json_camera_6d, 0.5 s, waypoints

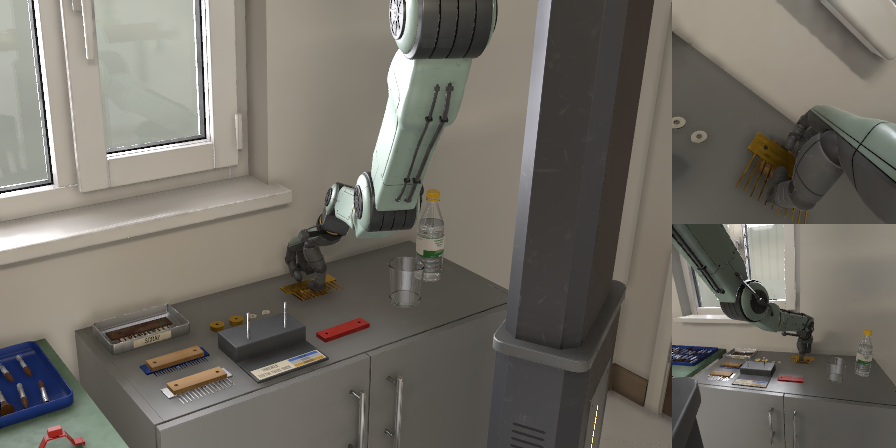R -67 139 1922, 0 94 34, -57 -28 77, 21, tips 23 28 128, 23 84 131, 8 52 89, -13 48 79. Base. Camera 1653, 2 -93 -36
{"arm": {"position": [-0.067, 0.139, 1.922], "rotation": [-0.821, 0.196, -0.536, -0.571, -0.281, 0.771], "gripper": 0.021, "thumb": [0.023, 0.028, 0.128], "index": [0.023, 0.084, 0.131], "middle": [0.008, 0.052, 0.089], "ring": [-0.013, 0.048, 0.079]}, "base": [0.000, 0.000, 0.000]}

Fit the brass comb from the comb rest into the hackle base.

{"arm": {"position": [-0.067, 0.140, 1.921], "rotation": [-0.821, 0.196, -0.536, -0.571, -0.281, 0.772], "gripper": 0.015, "thumb": [0.022, 0.030, 0.129], "index": [0.023, 0.079, 0.131], "middle": [0.008, 0.052, 0.089], "ring": [-0.013, 0.048, 0.079]}, "base": [0.000, 0.000, 0.001]}
